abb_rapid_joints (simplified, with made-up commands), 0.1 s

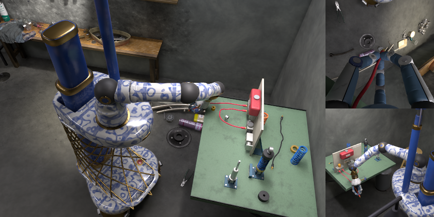R joints -33 88 48 67 142 -62 99, 238 447 613, -45 -11 -89, -83 42 36, 4, tips 0 -8 148, 8 5 146, -10 7 148. Torso joints 475. Base. Camera 743 -520 1923, -38 51 -77, 80 60 0
MoveAbsJ [-33.3,88.2,48.1,67.1,141.7,-62.5,99.2], v10, fine, tool0;
g_MoveTo 3.8;
Set_thumb [0.0,-7.7,147.6];
Set_index [8.1,4.9,145.7];
Set_middle [-10.1,7.3,147.7];
Set_torso [474.9];
Set_base [0.0,0.0,0.0];

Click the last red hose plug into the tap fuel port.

MoveAbsJ [-31.9,83.9,49.0,71.5,141.4,-62.6,99.6], v200, fine, tool0;
g_MoveTo 0.0;
Set_thumb [0.0,-0.1,144.0];
Set_index [2.7,1.7,142.8];
Set_middle [-2.9,1.3,143.2];
Set_base [0.1,0.0,0.0];
